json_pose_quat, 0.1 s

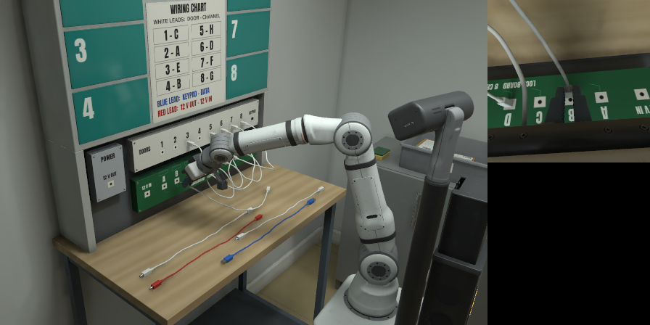R 656 172 117, 68 -5 -74, 7 100 0, 11. Base. Camera -236 1134 774, 52 -75 -41, -81 -58 2
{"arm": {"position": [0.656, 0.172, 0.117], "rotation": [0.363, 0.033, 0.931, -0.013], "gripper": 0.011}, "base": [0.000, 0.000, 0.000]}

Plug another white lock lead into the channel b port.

{"arm": {"position": [0.672, 0.170, 0.118], "rotation": [0.364, 0.032, 0.931, -0.012], "gripper": 0.000}}
